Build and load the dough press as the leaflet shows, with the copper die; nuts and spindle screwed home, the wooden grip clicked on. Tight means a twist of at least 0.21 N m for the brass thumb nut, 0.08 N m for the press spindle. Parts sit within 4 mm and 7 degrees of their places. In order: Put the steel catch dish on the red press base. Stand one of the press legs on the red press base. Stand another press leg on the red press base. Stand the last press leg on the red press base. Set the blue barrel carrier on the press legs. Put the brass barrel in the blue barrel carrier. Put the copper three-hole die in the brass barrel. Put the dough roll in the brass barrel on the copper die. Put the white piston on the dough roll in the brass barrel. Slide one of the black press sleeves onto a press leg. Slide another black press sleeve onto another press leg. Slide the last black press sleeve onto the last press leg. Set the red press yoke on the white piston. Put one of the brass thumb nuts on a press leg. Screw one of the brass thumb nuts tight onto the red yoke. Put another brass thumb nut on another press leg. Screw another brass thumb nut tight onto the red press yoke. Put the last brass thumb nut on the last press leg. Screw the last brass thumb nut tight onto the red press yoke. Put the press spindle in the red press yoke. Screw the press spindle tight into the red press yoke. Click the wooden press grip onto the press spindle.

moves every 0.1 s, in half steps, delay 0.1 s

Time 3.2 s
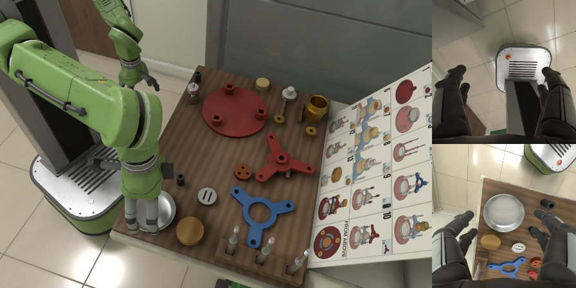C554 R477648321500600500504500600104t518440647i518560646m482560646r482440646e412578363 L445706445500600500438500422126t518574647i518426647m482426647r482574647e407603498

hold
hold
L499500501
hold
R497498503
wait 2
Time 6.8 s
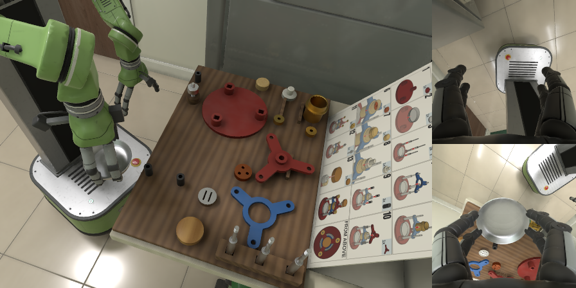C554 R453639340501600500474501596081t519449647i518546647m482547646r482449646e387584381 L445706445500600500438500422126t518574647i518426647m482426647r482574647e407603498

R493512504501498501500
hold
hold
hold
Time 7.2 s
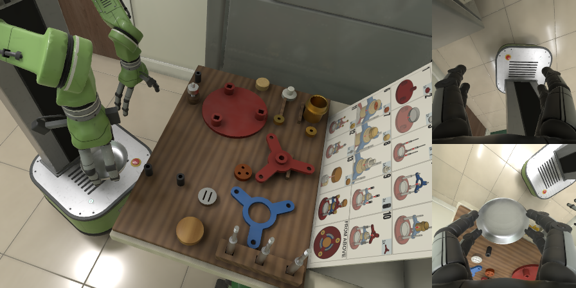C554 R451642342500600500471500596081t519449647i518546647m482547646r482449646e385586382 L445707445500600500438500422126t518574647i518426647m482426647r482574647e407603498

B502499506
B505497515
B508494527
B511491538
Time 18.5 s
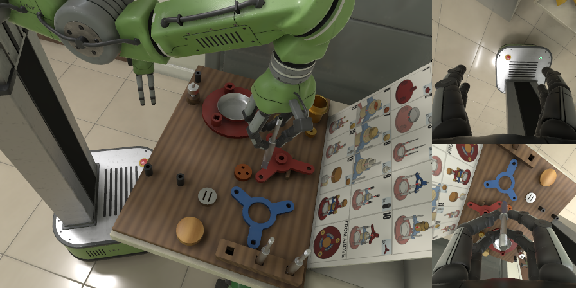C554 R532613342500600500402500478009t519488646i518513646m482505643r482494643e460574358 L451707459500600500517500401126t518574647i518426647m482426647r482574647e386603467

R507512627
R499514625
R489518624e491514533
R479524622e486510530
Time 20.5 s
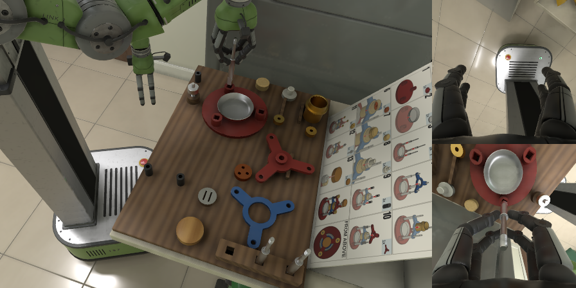C554 R518633415500600500402500478009t519488646i518513646m482505643r482494643e453588377 L451707459500600500517500401126t518574647i518426647m482426647r482574647e386603467

R499524499
R499526499
R499526499
R499516499
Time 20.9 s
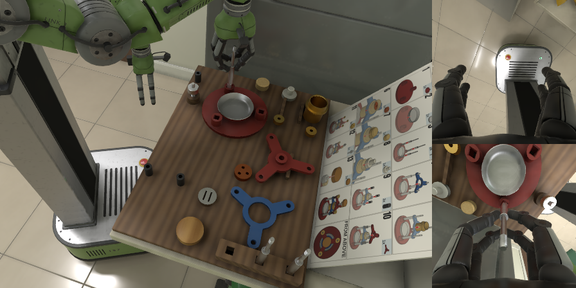C554 R518639415501600501402501478009t519488646i518513646m482505643r482494643e452591376 L451707459500600500517500401126t518574647i518426647m482426647r482574647e386603467

R499506499
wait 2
Rt500510496i500485494m500491497r500509497
Rt500504499i500495498m500497499r500503499
Rt500499500i500501500m500501500r500499500
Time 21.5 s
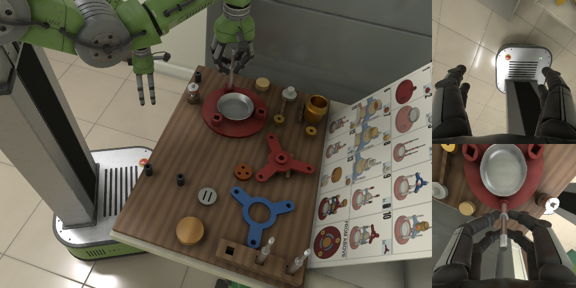C554 R518640415501600501402501478010t519487646i518513646m482506643r482494643e452592376 L451707459500600500517500401126t518574647i518426647m482426647r482574647e386603467

Rt500499500i500501500
R499498499t500498500i500502500m500502500r500498500
R499490499t500498500i500502500m500502500r500498500
R499472499t500494500i500506500m500507501r500493501
R500450497t500494500i500506500m500510502r500490502
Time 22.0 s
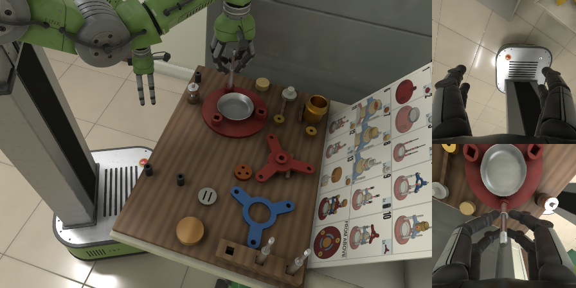C554 R518639415501600501402501478016t519485647i518516646m482508643r482491643e452592376 L451707459500600500517500401126t518574647i518426647m482426647r482574647e386603467

R504420487t500495500m500511502r500490502
R510398471t500497500m500508502r500492502
R519400441m500505501
R528416411m500503501r500497501
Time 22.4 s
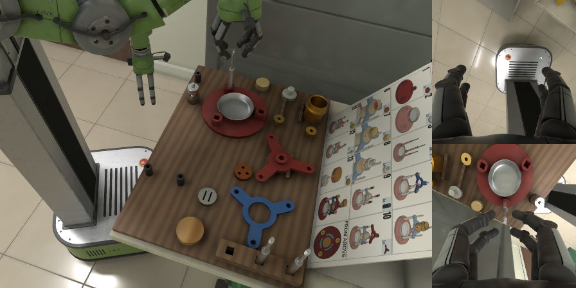C554 R519622411502600501403502478027t519479647i518522646m482519646r482481646e453584376 L451707459500600500517500401126t518574647i518426647m482426647r482574647e386603467

R534440387r500498501
R537460376499500501500
R535478369e513482471
R532488366e516492471
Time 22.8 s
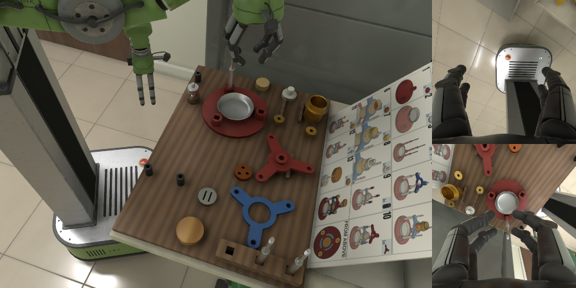C554 R526611388501600502402501478028t519478647i518522646m482521646r482479647e455574371 L451707459500600500517500401126t518574647i518426647m482426647r482574647e386603467

R526498366e517494470
R521502363497500500500e519494468
R516510362
R514512362497500500500
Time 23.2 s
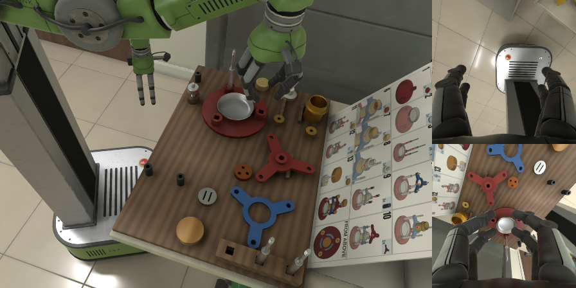C554 R531610360500600502402501478028t519478647i518522646m482521646r482479647e458573365 L451707459500600500517500401126t518574647i518426647m482426647r482574647e386603467

R508516362
R505518363
R499520363
R495522364
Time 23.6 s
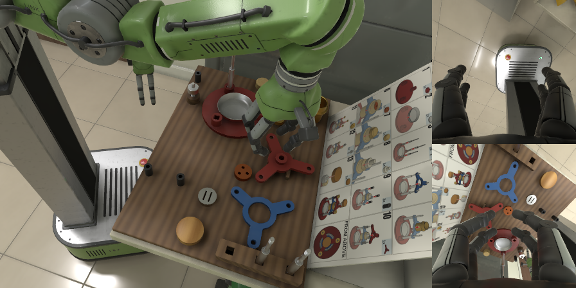C554 R533614332500600502402500478028t519478647i518522646m482521646r482479647e462573357 L451707459500600500517500401126t518574647i518426647m482426647r482574647e386603467

R491524369
R490524376
R489518403496500499500
R491512434
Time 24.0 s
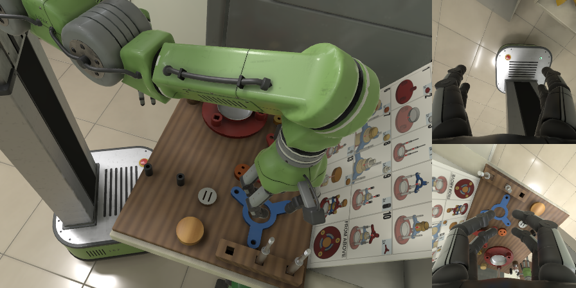C554 R531619304500600501402500478028t519478647i518522646m482521646r482479647e468573344 L451707459500600500517500401126t518574647i518426647m482426647r482574647e386603467

R493506466
hold
hold
hold
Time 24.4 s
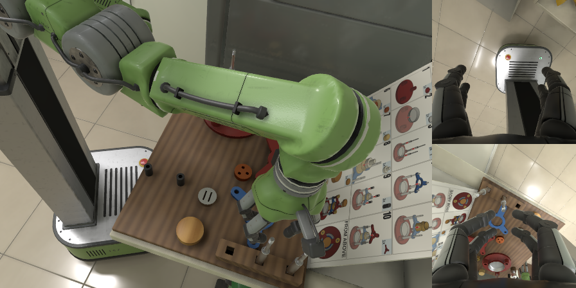C554 R530620300500600500402500478028t519478647i518522646m482521646r482479647e468573342 L451707459500600500517500401126t518574647i518426647m482426647r482574647e386603467

hold
hold
R499498501
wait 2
R499516501
R499538501
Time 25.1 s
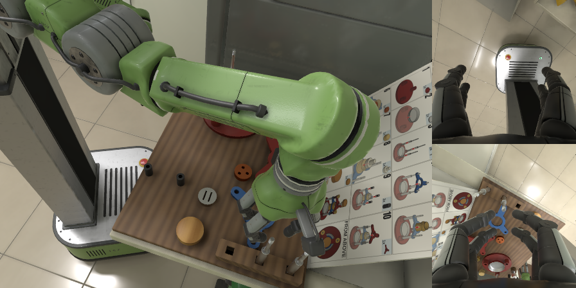C554 R530620300500600500402500478028t519478647i518522646m482521646r482479647e468574343 L451707459500600500517500401126t518574647i518426647m482426647r482574647e386603467

R499560501
R499570501500500500500
R497572500
R497562500
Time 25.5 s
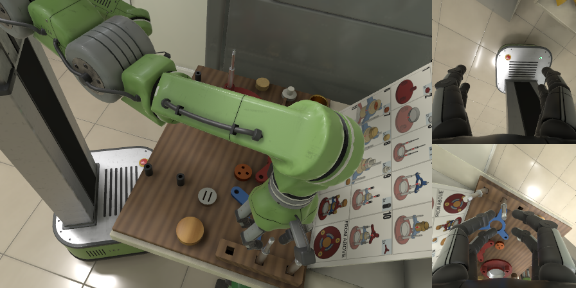C554 R530631300500600500402500478028t519478647i518522646m482521646r482479647e468579343 L451707459500600500517500401126t518574647i518426647m482426647r482574647e386603467

R497546500
R499530501
R497514503
hold
